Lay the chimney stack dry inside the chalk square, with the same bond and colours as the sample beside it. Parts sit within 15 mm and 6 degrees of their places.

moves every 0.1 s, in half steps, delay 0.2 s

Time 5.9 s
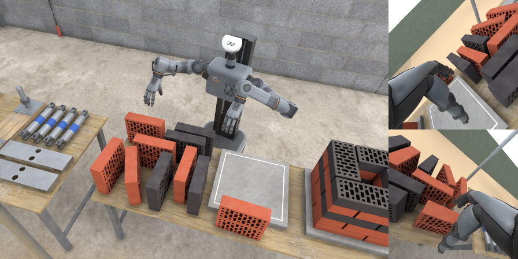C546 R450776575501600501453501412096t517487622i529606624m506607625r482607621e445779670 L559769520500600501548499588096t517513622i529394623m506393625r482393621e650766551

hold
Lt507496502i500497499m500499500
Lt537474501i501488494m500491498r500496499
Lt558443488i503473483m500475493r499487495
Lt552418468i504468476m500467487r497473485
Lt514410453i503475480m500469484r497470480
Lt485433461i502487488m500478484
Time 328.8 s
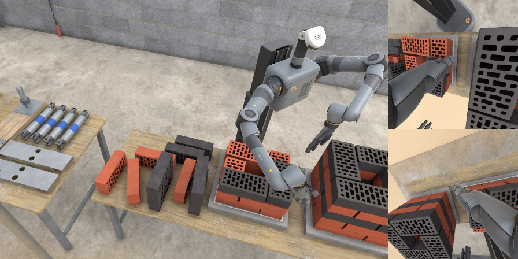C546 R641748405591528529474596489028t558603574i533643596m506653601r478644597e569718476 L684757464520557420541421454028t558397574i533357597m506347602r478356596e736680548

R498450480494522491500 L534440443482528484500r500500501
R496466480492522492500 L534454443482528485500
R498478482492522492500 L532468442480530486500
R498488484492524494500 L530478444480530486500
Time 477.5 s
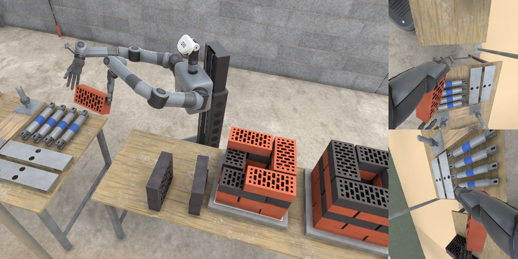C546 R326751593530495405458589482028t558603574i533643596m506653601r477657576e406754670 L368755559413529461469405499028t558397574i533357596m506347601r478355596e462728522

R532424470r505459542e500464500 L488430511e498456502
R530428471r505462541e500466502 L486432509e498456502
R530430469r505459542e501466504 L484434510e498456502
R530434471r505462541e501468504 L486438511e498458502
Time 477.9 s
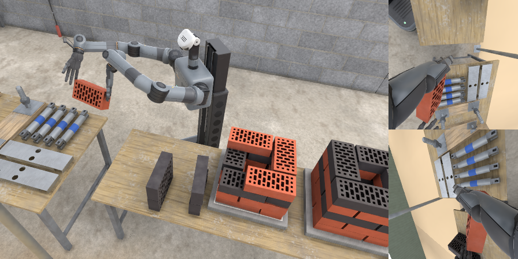C546 R326739593530495405457589482028t558603574i533643596m506653601r477657576e406744670 L368743559412529461469405499028t558397574i533357596m506347601r478355596e462717522

R532440470r505459542e499472506 L486446511e498462500
R532456470r505462541e500484508 L486462511e498474498
Rr505459542
Rr505462541
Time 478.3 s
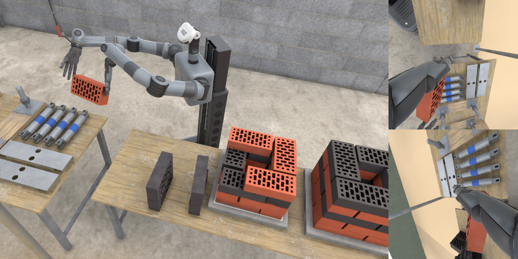C546 R326732593530495405457589482028t558603574i533643596m506653601r477657576e406736671 L368737559412529461469405499028t558397574i533357596m506347601r478355596e462709522

Rr505459542
Rr505462541
Rr505459542
Rr505462541
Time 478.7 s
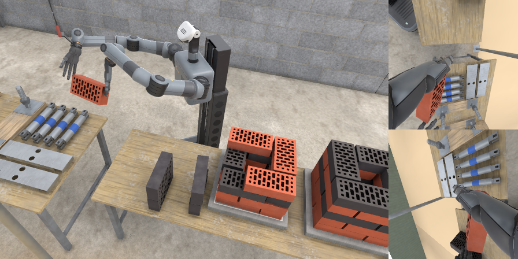C546 R326733593530495405457589482028t558603574i533643596m506653601r477657576e406736671 L368737559412529461469405499028t558397574i533357596m506347601r478355596e462709522

Rr505459542
Rr505462541
Rr505459542
Rr505462541 B500500505
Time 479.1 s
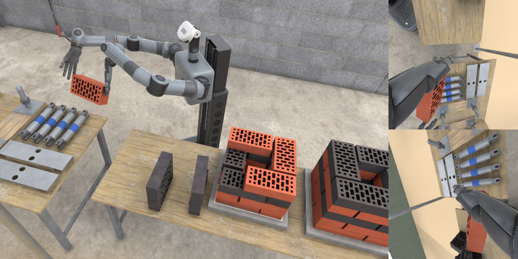C546 R326733593530495405457589482028t558603574i533643596m506653601r477657576e406736671 L368737559412529461469405499028t558397574i533357596m506347601r478355596e462709522

Rr505459542 B500500516
Rr505462541 L488478509 B500500531
R534476462r505459542 L488480503 B500500545
Rr505462541 L489480498 B500500557
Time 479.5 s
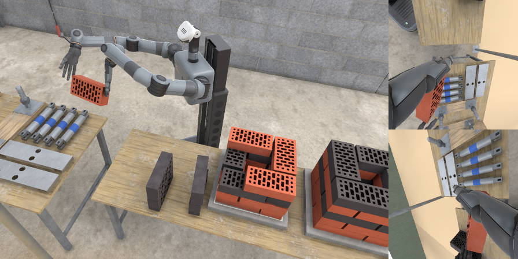C546 R327733583535495406459589480028t558603574i533643596m506653601r477657576e404735666 L371737551415528456470405498028t558397574i533357596m506347601r478355596e466709520

Rr505459542 B501500565
R538474467485498477500r505462541 B501500570
Rr505459542 B502500573
Rr505462541 B502500574
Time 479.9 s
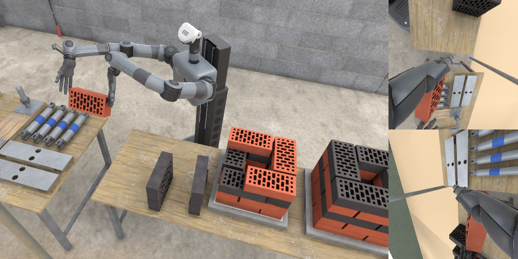C546 R336733549551496414463589474028t558603574i533643596m506653601r477657576e396735643 L385737525424528442471405493028t558397574i533357596m506347601r478355596e485709511

Rr505459542 B502500572
Rr505462541 L487480505 B501500568
Rr505459542 B502500559
Rr505462541 L483478508 B502500548
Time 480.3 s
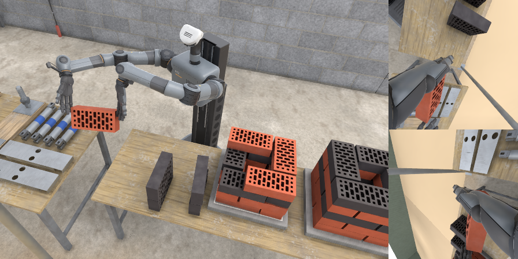C546 R357733507570496429470589465028t558603574i533643596m506653601r477657576e393735616 L410737495440528425473405486028t558397574i533357596m506347601r478355596e509709506

R538476494r505459542 B502500536
Rr505462541 L477480509 B501500522
Rr505459542 B501500508
R539476500r505462541 L479480509
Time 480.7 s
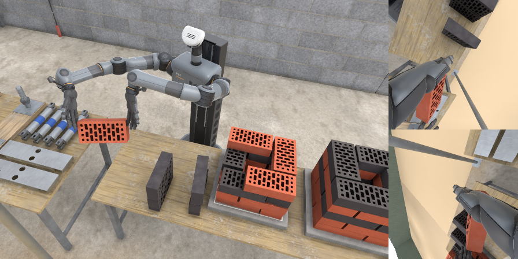C546 R368733492577495436474589462028t558603574i533643596m506653601r477657577e394736601 L422737486447528420474405483028t558397574i533357596m506347601r478355596e521709505

Rr505459542
Rr505462541
Rr505459542
Rr505462541
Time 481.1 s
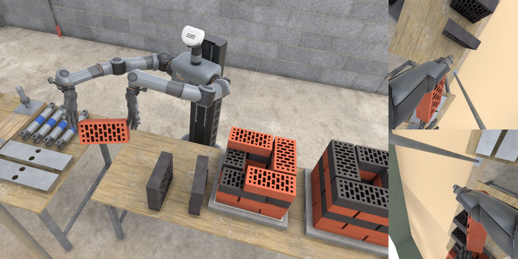C546 R367733493576495436474588462028t558603574i533643596m506653601r477657576e393736601 L421737487447529420474405483028t558397574i533357596m506347601r478355596e521709505

R543476490r505459542 L484478500
Rr505462541 L482478502
Rr505459542
Rr505462541
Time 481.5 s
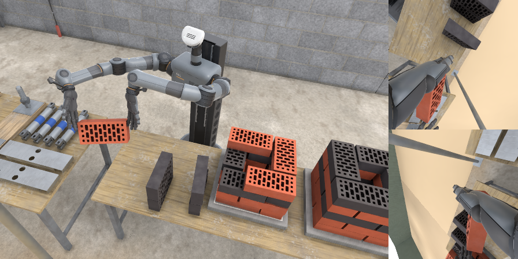C546 R367733492576495436474588462028t558603574i533643596m506653601r477657576e393736601 L421737486447529420475405483028t558397574i533357596m506347601r478355596e521709505

Rr505459542
Rr505462541 B500500501
Rr505459542 B500500511
Rr505462541 B500500528
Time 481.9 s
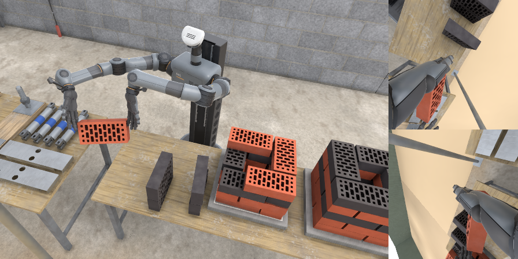C546 R367733492577495436474589462028t558603574i533643596m506653601r477657576e393736601 L421737486447529420475405483028t558397574i533357596m506347601r478355596e521709505

R546476488r505459542 L487480499 B501500546
Rr505462541 B501500557
R554476486r505459542 L492482492 B501500557
Rr505462541 B501500547
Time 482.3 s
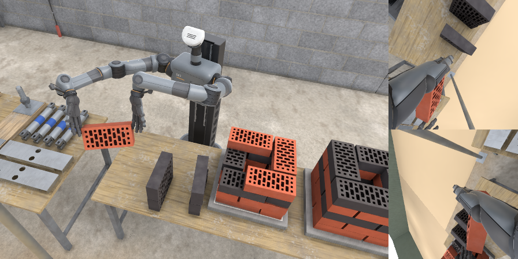C546 R382733476583495445478589460028t558603574i533643596m506653601r477657576e396735586 L436737476457528414477405480028t558397574i533357596m506347601r478355596e533709506

R542474503r505459542 B500500529
Rr505462541 B500500511
R531476509r505459542 L473478506 B500500509
Rr505462541 B500500523
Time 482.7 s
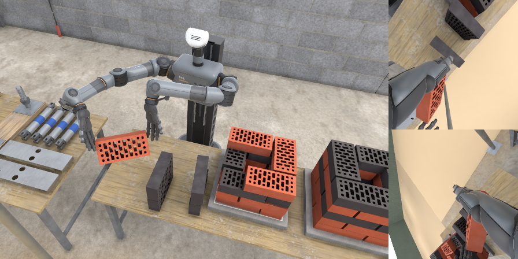C546 R399732462589495454483588456028t558603574i533643596m506653601r477657576e399736573 L452737468466528410479405478028t558397574i533357596m506347601r478355596e545709509

R545478500r505459542 B500500545
R558476493r505462541 L496480491 B500500562
L500480490 B500500570
Rr505459542 L494480493 B500500570
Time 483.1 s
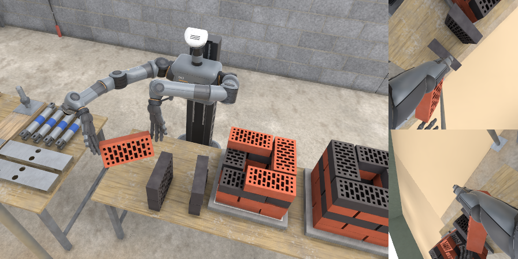C546 R414733450593495464487589456028t558603574i533643596m506653601r477657576e404735561 L467737462476528407481405476028t558397574i533357596m506347601r478355596e556709512

B500500564
Rr505462541 B500500555
Rr505459541 B500500542
Rr505461541 B500500526
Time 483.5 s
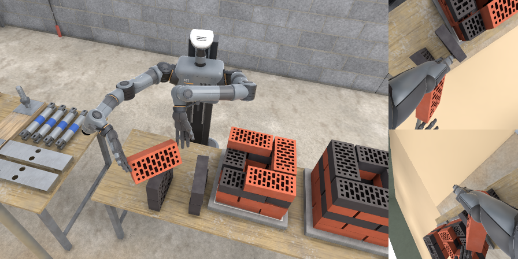C546 R453732432599495485497589454028t558603574i533643596m506653601r477657577e418736540 L503737455496528404487405473028t558397574i533357596m506347601r478355596e576709522

R536476516r505459541 L480480492
R531476520r505461541 L476478493
Rr505459541
Rr505461541
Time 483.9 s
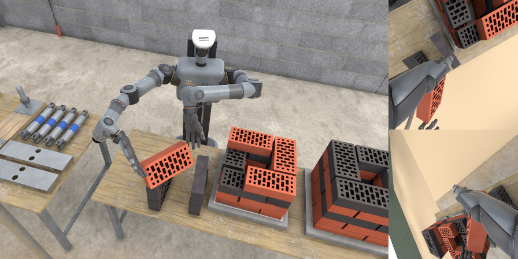C546 R458732430599495488499588453028t558603574i533643596m506653601r477657577e421736535 L507737454499529404488405472028t558397574i533357596m506347601r478355596e580709525

Rr505459541
Rr505461541
Rr505459541
Rr505461541
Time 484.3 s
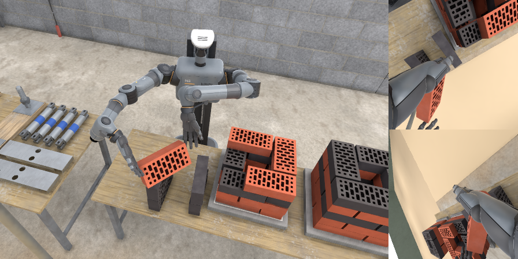C546 R457732430599495487498588453028t558603574i533643596m506653601r477657577e420736536 L506737454499529404488405472028t558397574i533357596m506347601r478355595e579709525

Rr505459541
Rr505461541
Rr505459541
Rr505461541 B500500501
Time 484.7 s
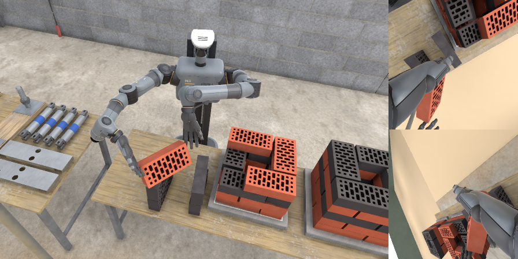C546 R458732430599495488499588453028t558603574i533643596m506653601r477657577e421736536 L506737454499529404488405472028t558397574i533357596m506347601r478355595e579709525

Rr505459541 B500500508
Rr505461541 B500500521
Rr505459541 L488480492 B500500536
R551476515r505461541 L496480491 B499500550
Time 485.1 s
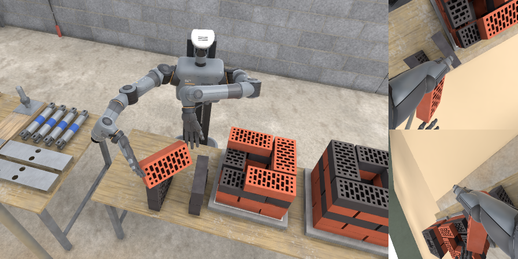C546 R464733428599495491500589454028t558603574i533643596m506653601r477657577e422736533 L511737454503529404489405471028t558397574i533357596m506347601r478355595e582709526

Rr505459541 B499500560
Rr505461541 B500500567
R542474523r505459541 L488480492 B500500572
Rr505461541 B499500574
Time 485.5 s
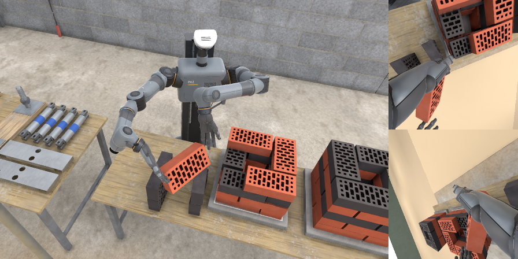C546 R495733422600496507507589454028t558603574i533643596m506653601r477657577e438735518 L538737456518528406494405470028t558397574i533357596m506347601r478355596e596709539

Rr505459541 L488480490 B499500574
Rr505461541 B500500570
Rr505459541 B500500565
Rr505461541 L487480487 B500500556
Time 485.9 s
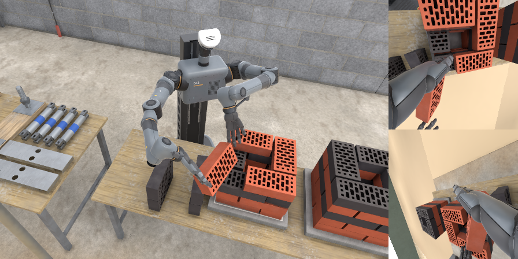C546 R539733422596496529517589457028t558603574i533643596m506653601r477657577e462735504 L573737464538528412500405470028t558397574i533357596m506347601r478355596e611709559

Rr505459541 B500500546
R522476532r505461541 B500500532
Rr505459541 L484480483 B500500519
R518478533r505461541 L484480483
